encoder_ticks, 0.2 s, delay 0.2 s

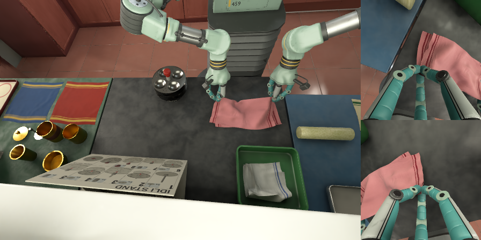R joints 105 29 -119 128 -135 79 51, 448 -109 60, 32 4 -95, -81 -50 -29, 0, tips 0 -8 147, 4 5 148, -6 6 148. L joints 111 28 -128 129 -132 69 57, 448 125 60, 31 -4 -95, 82 -49 29, 0, tips 0 5 148, 6 -4 148, -10 -8 147. Torso joints 257. Base. Camera 894 -147 751, -43 -14 -89, -9 99 -12
3240,2379,699,3500,509,2945,2633,0,0,-8,147,4,5,148,-6,6,148,3316,2371,595,3511,545,2832,2696,0,0,5,148,6,-4,148,-10,-8,147,257,0,0,2048

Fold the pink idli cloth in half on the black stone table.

3184,2342,629,3596,277,3016,2797,29,0,16,132,-24,-13,123,22,-13,125,3239,2340,552,3608,283,2939,2866,2,0,-8,140,-10,6,137,5,3,138,257,0,0,2048
